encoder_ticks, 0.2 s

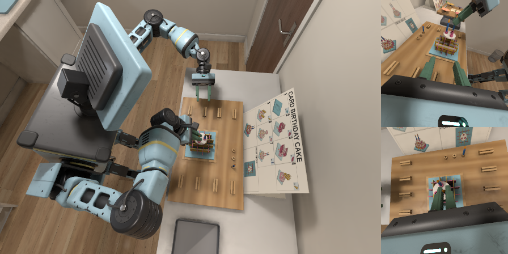R joints 145 14 -104 116 -106 76 99, 483 11 164, 60 7 -80, 12 -99 1, 7. L joints -48 109 66 106 -18 49 -86, 485 224 140, 10 -92 -38, -99 -11 -1, 44. Torso joints 398. Base. Camera 501 -273 898, -7 41 -91, 99 12 -3
3702,2203,870,3368,841,2916,3176,7,1500,3285,2795,3258,1841,2601,1068,44,398,0,0,2048

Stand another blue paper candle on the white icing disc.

3697,2205,866,3371,833,2911,3175,4,1500,3285,2795,3257,1841,2601,1068,44,398,0,0,2048
